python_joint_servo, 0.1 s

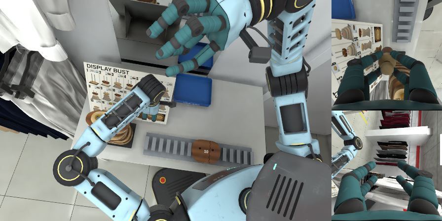R joints 114 2 -39 62 116 -73 -13, 365 141 767, -12 96 -25, -2 25 97, 44, tips 19 -30 131, 19 30 131, -19 30 131, -19 -30 131. L joints 93 42 -84 108 94 -96 39, 443 129 266, 1 -1 -100, -88 47 -1, 13, tips 20 14 129, 19 -15 129, -19 -9 128, -19 11 128. Torso joints 730. Base. Camera 203 226 1006, 28 -20 -94, -35 -93 9
right.servo_j([1.997, 0.026, -0.674, 1.076, 2.027, -1.279, -0.224])
right.gripper.move(0.044)
right.move_thumb(0.019, -0.030, 0.131)
right.move_index(0.019, 0.030, 0.131)
right.move_middle(-0.019, 0.030, 0.131)
right.move_ring(-0.019, -0.030, 0.131)
left.servo_j([1.619, 0.725, -1.473, 1.890, 1.638, -1.672, 0.682])
left.gripper.move(0.013)
left.move_thumb(0.020, 0.014, 0.129)
left.move_index(0.019, -0.015, 0.129)
left.move_middle(-0.019, -0.009, 0.128)
left.move_ring(-0.019, 0.011, 0.128)
torso.move(0.730)
base.move(0.000, 0.000, 0.000)

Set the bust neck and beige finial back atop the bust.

right.servo_j([1.998, 0.026, -0.674, 1.075, 2.027, -1.280, -0.224])
right.gripper.move(0.045)
left.servo_j([1.695, 0.821, -1.405, 1.850, 1.720, -1.789, 0.564])
left.gripper.move(0.000)
left.move_thumb(0.017, 0.002, 0.124)
left.move_index(0.021, 0.005, 0.118)
left.move_middle(-0.017, 0.002, 0.123)
left.move_ring(-0.017, -0.002, 0.122)
